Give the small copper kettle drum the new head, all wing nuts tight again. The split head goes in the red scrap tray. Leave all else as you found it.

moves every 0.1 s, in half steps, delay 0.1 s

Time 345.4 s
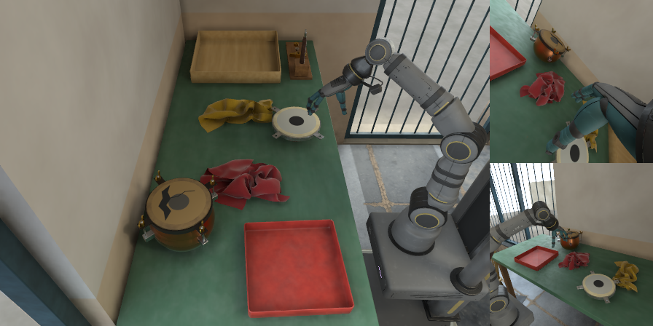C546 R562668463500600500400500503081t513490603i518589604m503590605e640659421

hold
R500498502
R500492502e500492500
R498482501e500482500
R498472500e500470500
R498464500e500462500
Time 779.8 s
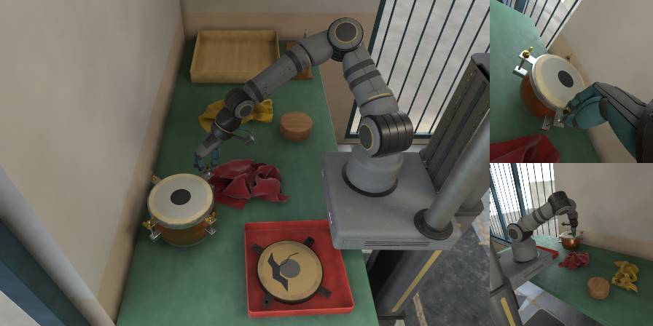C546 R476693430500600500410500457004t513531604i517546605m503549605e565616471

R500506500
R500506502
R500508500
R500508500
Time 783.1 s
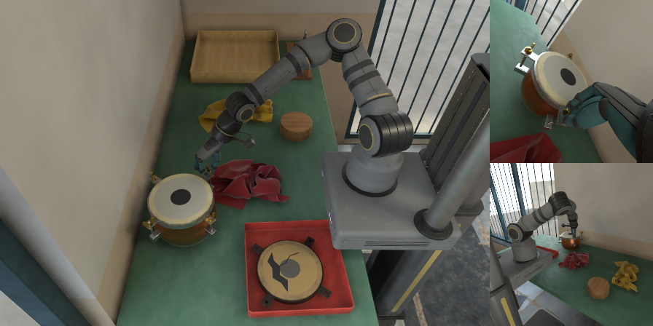C546 R476695430500600501410500457004t513531605i517546605m503549605e565617472

R500508500
R500508502i500498499
R500508502
hold
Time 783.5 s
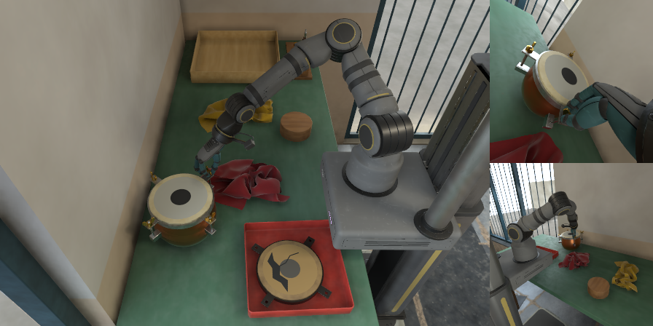C546 R476696430500600501410500457005t513531605i518547605m503551605e564617472

Rt499507498i500497499m500493498
Rt499508497m500493497
Rt500509497i500496498
hold
Rm501493497
Rt499507498i500497499m501495498
Rt500502499i500499500m500498499
Rt500499500i500501500m499500500
R500502500t500499500i500501500m500501500
Rt500498500i500502500m500502500
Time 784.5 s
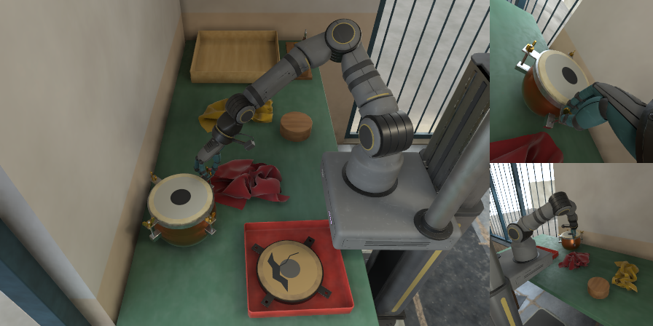C546 R476697430500600501410500457006t513531604i518548605m502551606e564617471

Rt500497500i500503500m500502500
Rt500496500i500504500m500504500
Ri500503500m500503500
Rt500497500m501500500
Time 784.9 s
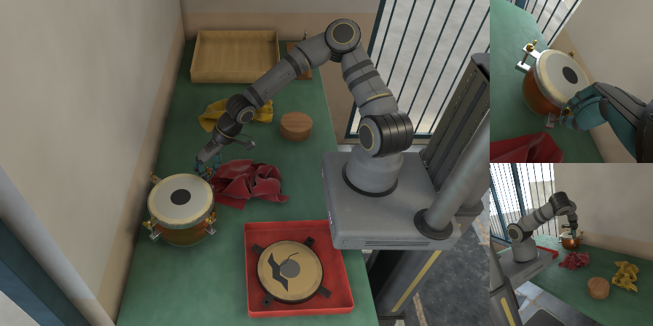C546 R476697430500600501410500457013t513527605i518551605m502555606e564617471

hold
R498498500500504500500i499501501
R496492499500520500500
R494488499500540500500
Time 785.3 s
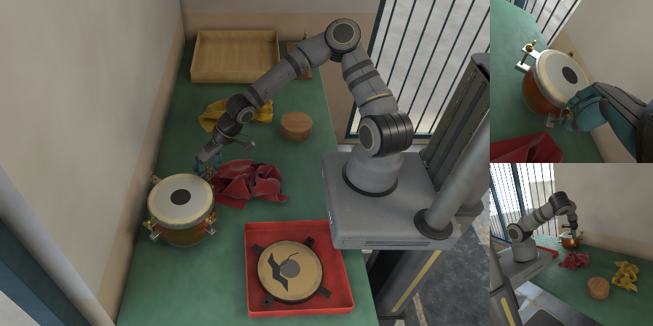C546 R476697430500600501408500460016t513525604i518553606m503554606e564615470

R495490497500560500500
R497492497500574500500
R496494499500582500500
R494492501500598502500
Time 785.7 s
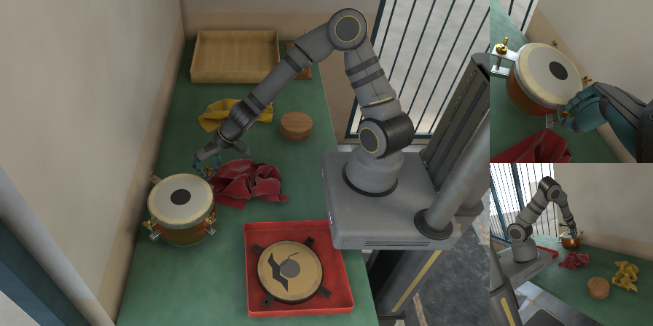C546 R475696430501600501400501500016t513525604i517553606m503554606e559598448

R493496504500616502500
R493498504500632502500
R495498505500640500500
R497500503500642500500
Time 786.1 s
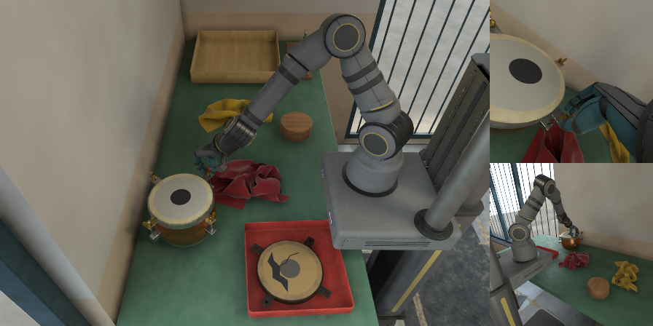C546 R474695431499600499426500568018t512523605i517553606m503554606e551599439

R499502504500642498500e418560472
R501502504500640498500t502503499
R503502505500640498500t502504499
R503496503500606498500t503504499
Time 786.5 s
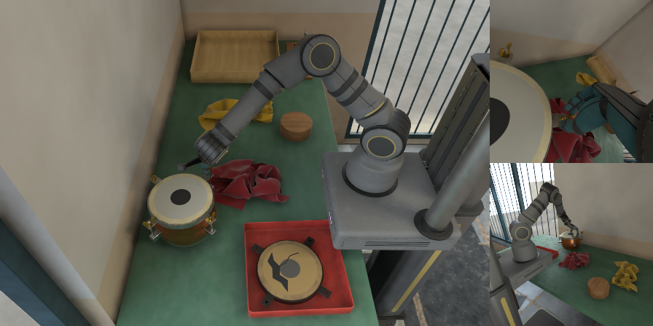C546 R474695432498600500503500600018t511523605i517553606m503554606e538609434

R504486501501560496500
R502478499499486496500t503504500e511488507
R500476498499422498500t503504500e545452519
R501482496500378500500m500499499e572430527
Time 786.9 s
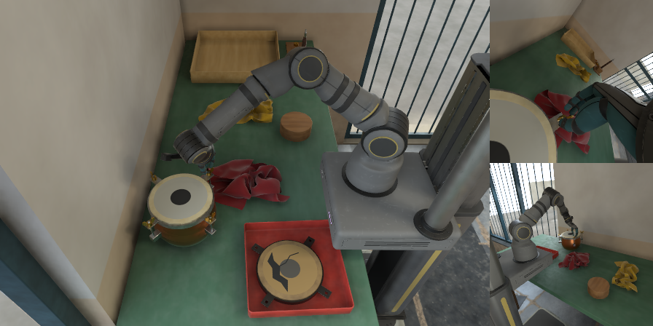C546 R474691431500600500510500599015t513527604i517553606m503554606e538609434

R503490495500360500500t500499500e584428528
R503496495500356498500t499498500e588436527
R505498495500356498500
R505500497500362500500
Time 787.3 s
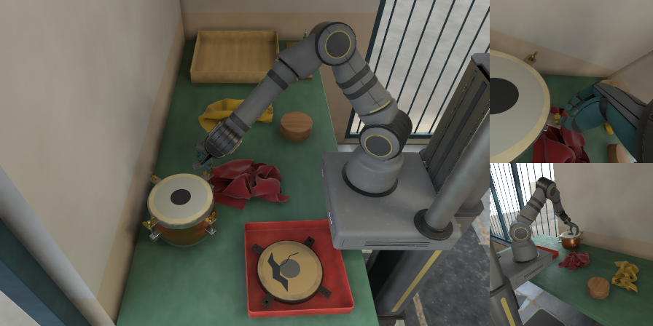C546 R474690431500600501431500572015t513526604i517553606m503553605e552598438

R507500497498370500500t499499500e562478535
R506502499499380498500
R504502499498392500500e533530596
R500502500498400500500
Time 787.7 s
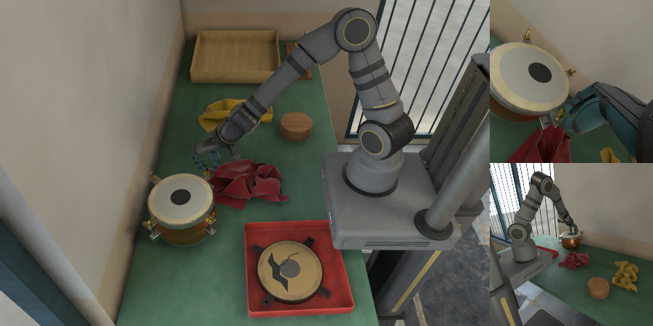C546 R476691430501600502400501505016t513525604i517553606m503553605e561596447

R499498504496402501500
R499494506496396501500
R501492506496390501500
R501496504496378499500
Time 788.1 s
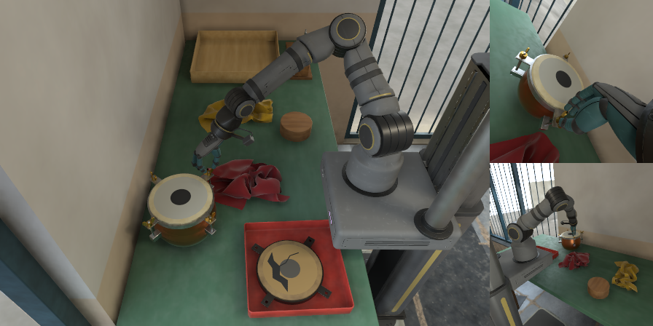C546 R476691430500600502412501453016t513525604i517553606m503553605e565612468

R501500504499368498500
R501502504499358498500e416616488
R503502505499358498500
R504516501497394497500
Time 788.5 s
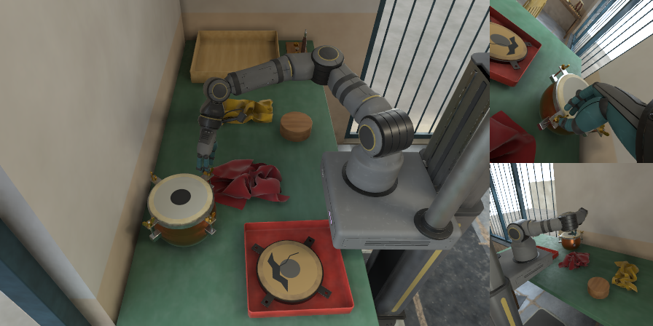C546 R476690431499600502484502401016t513525604i517553606m503553605e553642475

R502532499
R500532498499522498500
R499520498500584498500e565490540
R499504498500628500500
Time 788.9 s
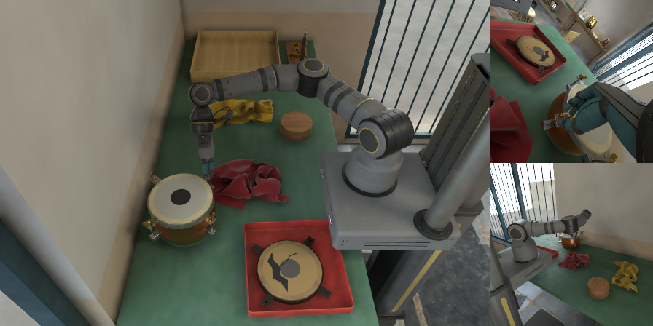C546 R476695431500600501488501401016t513525604i517553606m503553605e552644475

R499498496500640502500
R499498498500634502500
R497500497498620501500m500499500e534352459
R497502497498608501500t501501500
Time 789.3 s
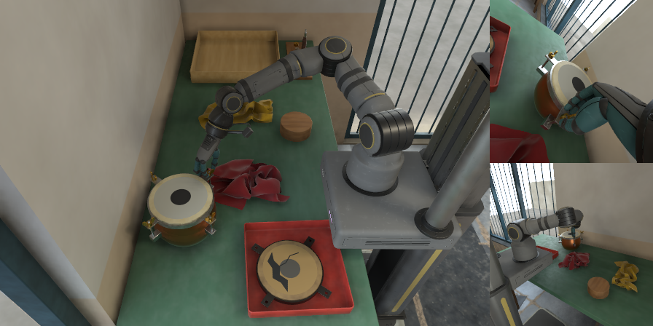C546 R476695430501600502420502440017t512524604i517553606m504554605e564625476

R497502497498598501500
R499500498500590502500
R498496500500584502500
R496492501500594502500
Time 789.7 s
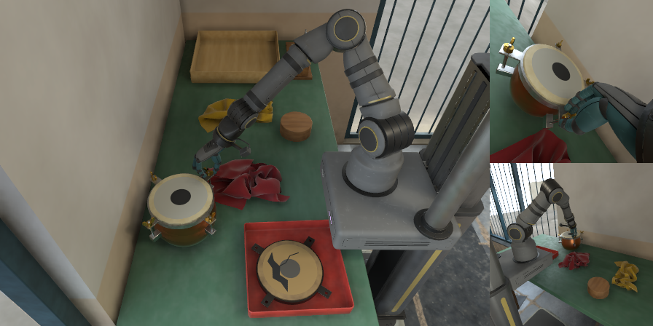C546 R475696430501600501400501492017t512524605i517553606m504555605e559599450

R493492503500614502500t502502500m500498500
R491494504501634502500
R493498504501642502500
R497500505502646500500m500498499
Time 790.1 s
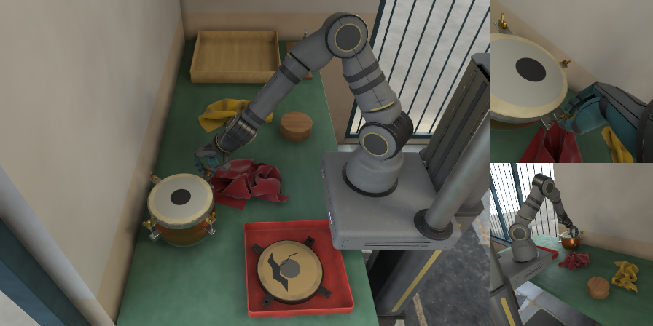C546 R474695430500600499415500553017t512524605i517553606m504554606e555596440

R499500506502646499500
R499500504500646498500t502504499e416570474
R501502504500644498500
R503502503500618498500m500501500
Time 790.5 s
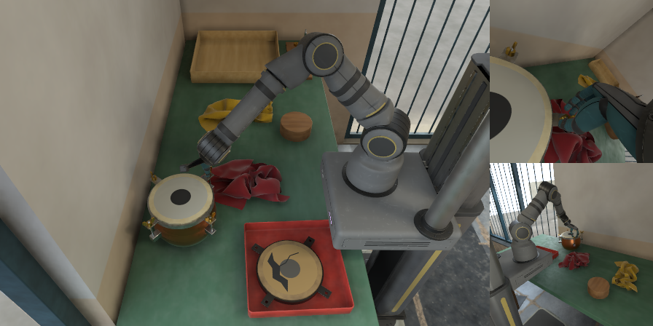C546 R474695431499600500498500600016t512524605i517553606m504553605e539608433

R504502501501572496500t502504499
hold
hold
hold
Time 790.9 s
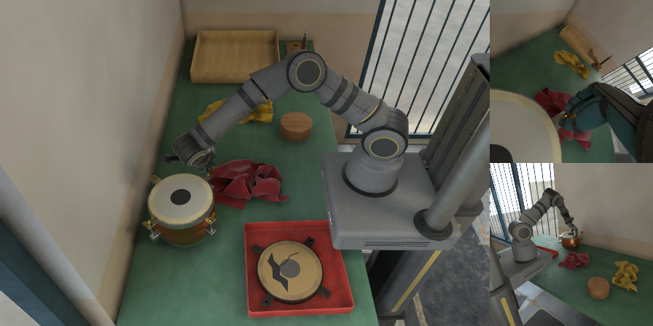C546 R474695431500600500529500596016t513525604i517553606m504554605e534613431

hold
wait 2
R501500502m499499500
hold
Rt500502500
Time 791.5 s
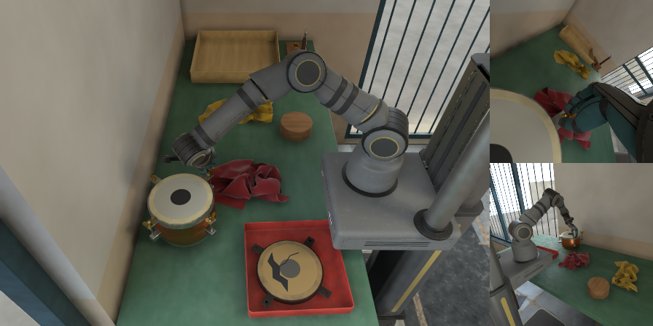C546 R474695431500600500529500596015t513526604i517553606m503554605e534613431

Rm500499500
hold
hold
R502490500t500501500
R502478500500492500500
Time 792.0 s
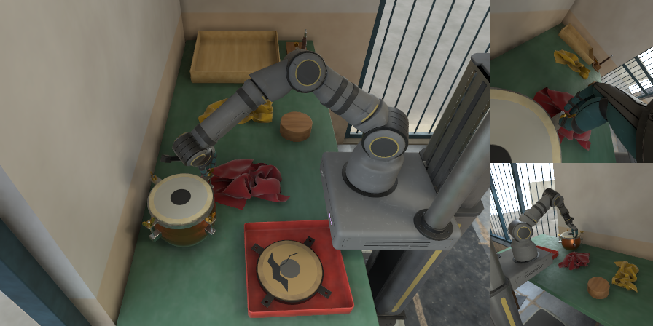C546 R474695432500600500529500596015t513526605i517553606m503554605e534613431

R500472500500452500500e532462512
R499474498500404500500e559438520
R505482495500370500500t500499500e580424525
R512490495500358500500e593422522
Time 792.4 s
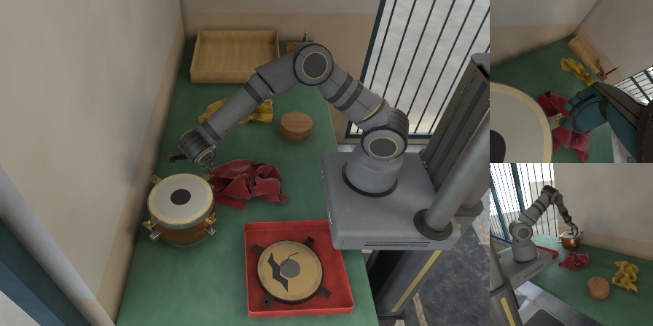C546 R474691431500600500494500600014t513526605i517553606m503553605e543604434

R518496494500358500500e596430519
R518500494500358500500e591444515
R515500495500366500500e576462516
R513500497498376500500e558478524
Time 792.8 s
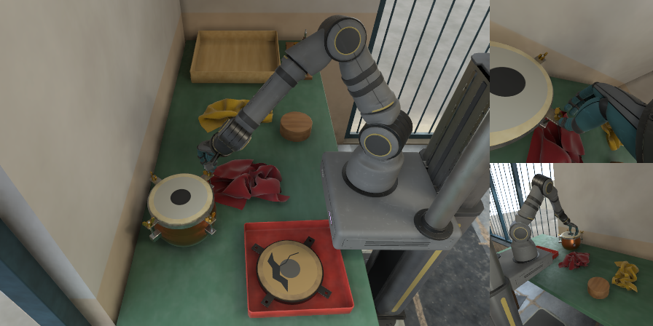C546 R477690430500600501420499560015t513525605i517553606m503553605e558594437

R511502498499388498500e541500553
R506502499498398500500e532532600
R500500502498406500500
R497496505498408501500
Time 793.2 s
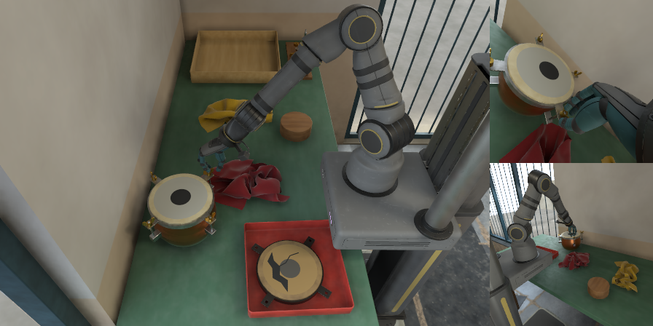C546 R479691429501600502400501502015t513525605i517553606m503553605e563594445

R495492505496404501500
R497494505496398501500
R494496507496386499500
R492500506498372500500
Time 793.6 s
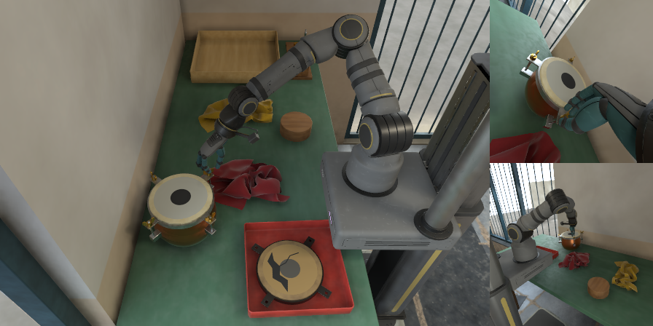C546 R479690430500600501420501440015t513525605i517553606m503553605e567626477

R488502505498362500500e413622496
R489502504500356500500e386584459
R491514502500386500500e402556452
R496530501500434498500
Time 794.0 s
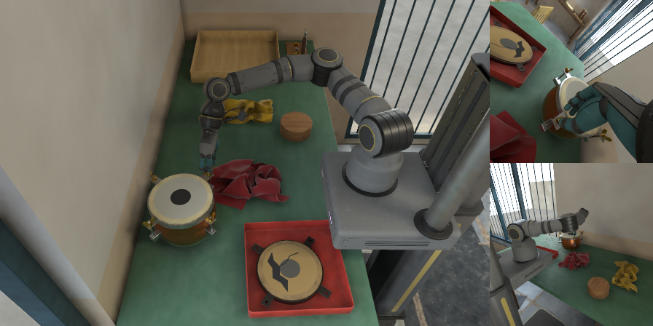C546 R477690431499600500490500400015t513525605i517553606m503553605e551644474

R498534500500506498500
R499522498502574499500
R499506498502620500500e588454545
R499498496500640500500
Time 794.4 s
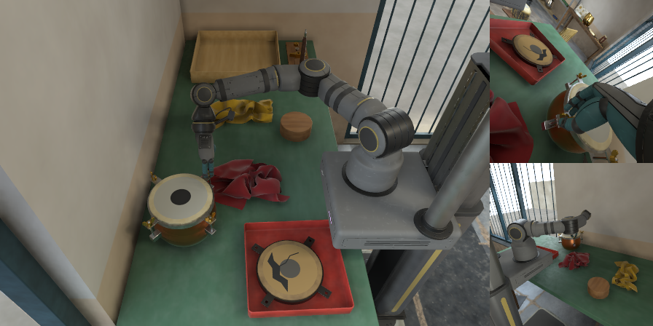C546 R476695431500600501492501400015t513525605i517553606m503553605e552645474

R499498496498636501500
R497500495498622501500e539354466
R497502497500610502500
R497502497500598502500
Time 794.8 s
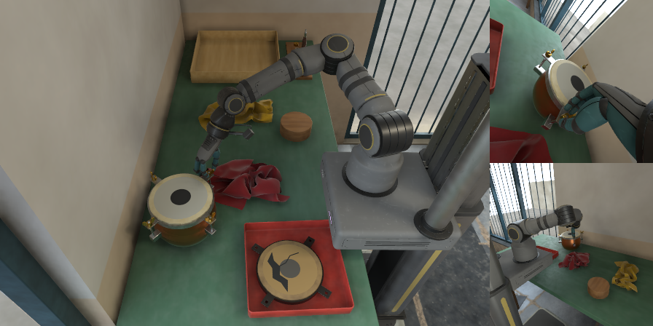C546 R476695430501600501422501437016t512525605i517553606m503554606e564627476

R499502498500588502500
R498498500500580502500m501499499
R498492501500584502500e476430369
R495490503500604502500e475470414
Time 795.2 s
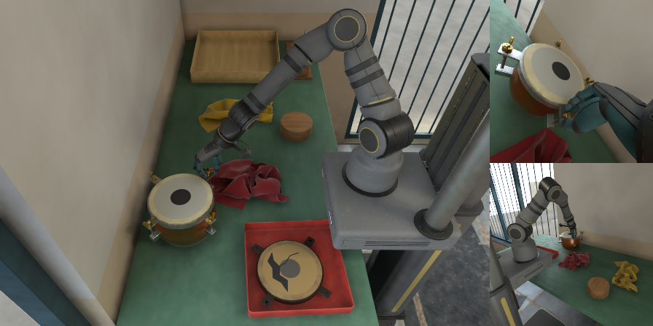C546 R476697430501600501401501488017t512525605i517553606m503555606e559600451

R493494504500626502500t501501499
R492496506501640502500m499497499
R495498505501644502500t501502499
R497498505502644500500m499497499e423552471
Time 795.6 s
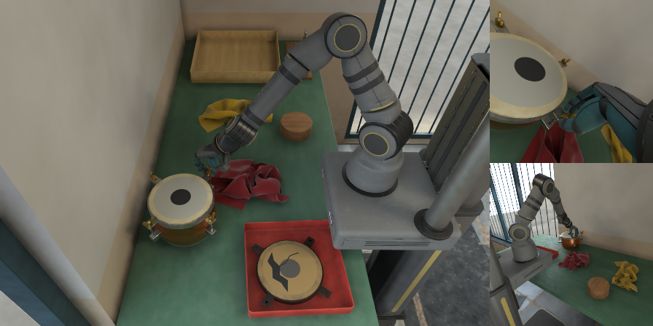C546 R474695431500600500423500564017t512524604i517553606m504554605e550598437

R499500504500644500500
R501502504500644498500
R503500503500634498500e429574477
R504490501500592498500t502503500
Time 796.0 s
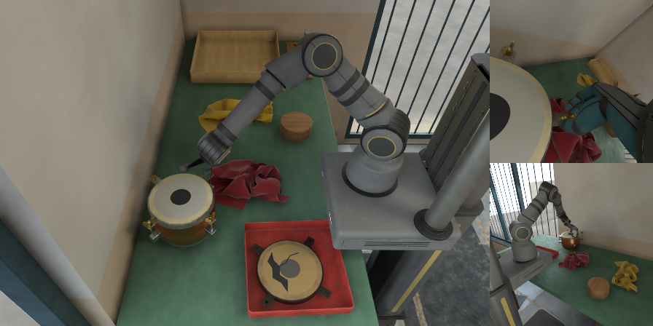C546 R474695432499600500500500600017t512524604i517553606m503553605e537610433

R502480500500534498500m500499500
R500474498500458498500t501503500
R501476496500402500500t501503500
R507484496500368500500t500501500e583420524
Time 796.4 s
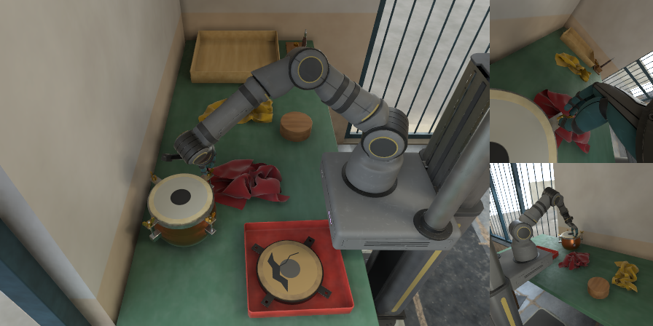C546 R474692431500600501512499599014t513526604i517553606m503553605e539607433

R514492495500358500500t500499500m500501500e592424528
R518498494500356498500t499498500e595434525
R518500494500358498500e590448517
R515500495500364498500e576464518
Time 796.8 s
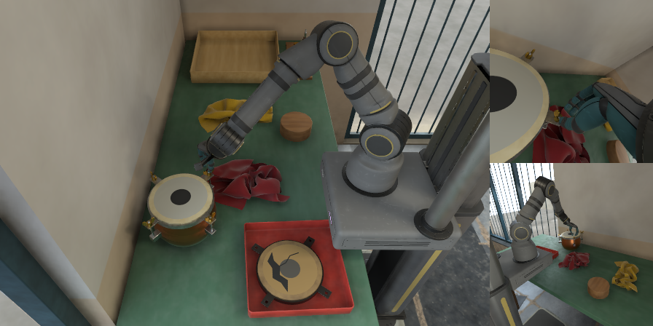C546 R476691430499600501433499574015t513526604i517553606m503553605e555595437

R513500497499372498500e559480528
R509500498499386498500e540504559
R504502499498398500500e532538608
R500500502498406501500
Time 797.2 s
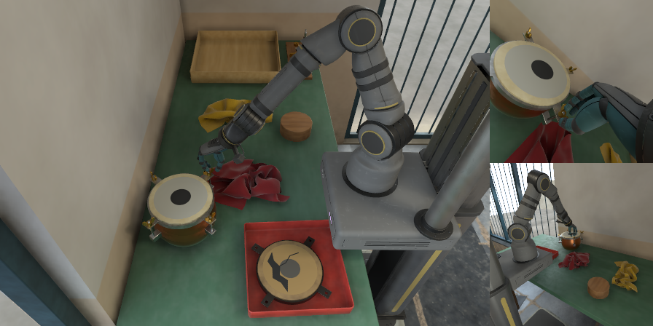C546 R479691429501600502401501515015t513525604i517553606m503553605e562593441

R497496503496406501500
R497492505496402501500
R497494505496396501500
R494496507498384500500
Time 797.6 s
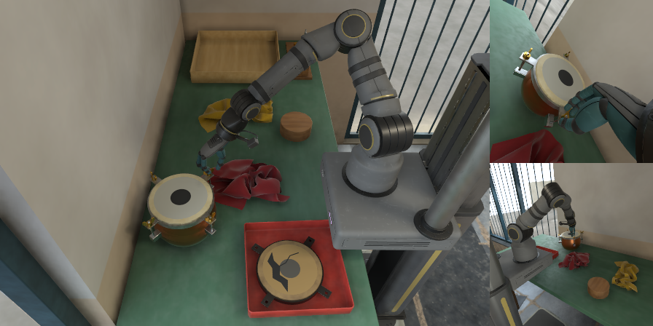C546 R479691429501600502409501458015t513525604i517553606m503553605e567612469

R490500506498370500500
R488500505498360500500e406616488
R488504505498360500500e389582457
R493516503499396498500
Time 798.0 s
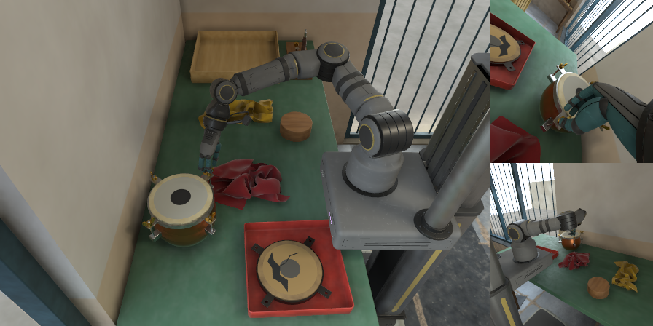C546 R477690431499600501473500404015t513525604i517553606m503553605e554642476

R496532499500442498500
R498532500
hold
R500506500
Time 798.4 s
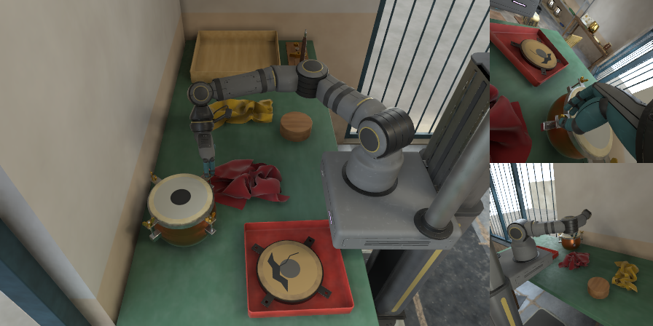C546 R477695431500600500509500400015t513525604i517553606m503553605e548646472

hold
hold
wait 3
R498498500
hold
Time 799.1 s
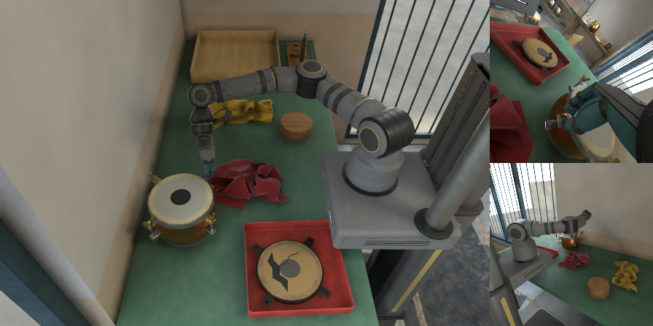C546 R477695431500600500509500400015t513525604i517553606m503553605e548646472

hold
hold
R498498500500550500500
R497498497500598500500e576472545
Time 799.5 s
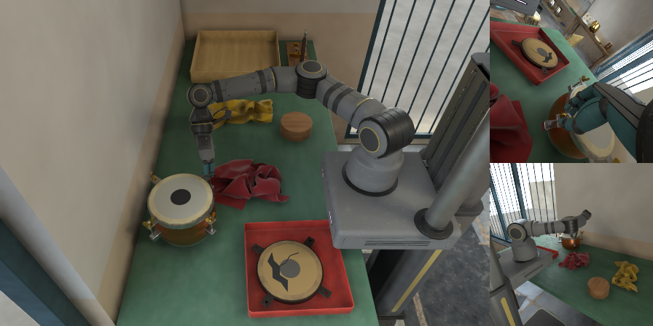C546 R476695431500600501503501400015t513525604i517553606m503553605e549646473

R499498498500636502500
R499498496498640501500
R499498496498630501500e560372491
R497500497498616501500t501500500m500499500
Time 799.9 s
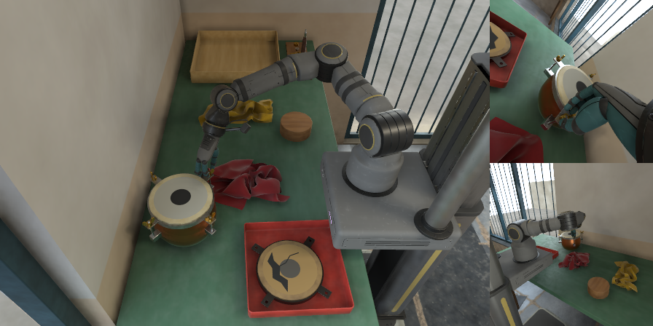C546 R476695430501600501429501429017t512525604i517553606m503554605e563631477

R499502498500606502500
R499502498500594502500e476334359
R499500498500586502500t502501500
R498496500498582501500m500498500e470404341
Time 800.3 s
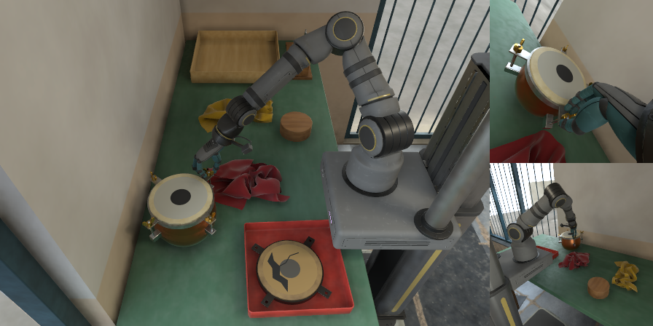C546 R476696430501600501402501482017t512524604i517553606m503555605e560603457

R496494501500594502500
R493492503500616502500
R491494504501634502500t502502500
R492496506501644502500m500497498
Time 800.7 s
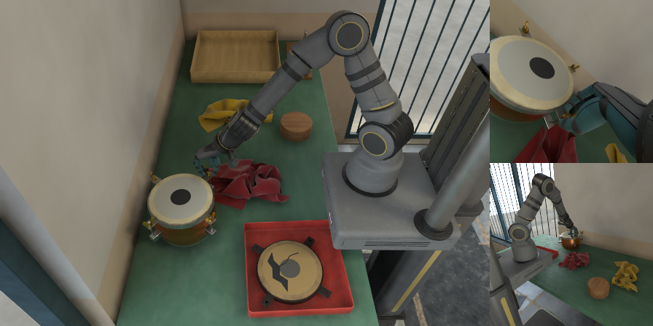C546 R475696430500600499411501545017t513524605i517553606m503554606e555596439

R495498505502646500500
R499498506502646499500
R499500504502644499500
R501500504500644498500t502504499e422576475
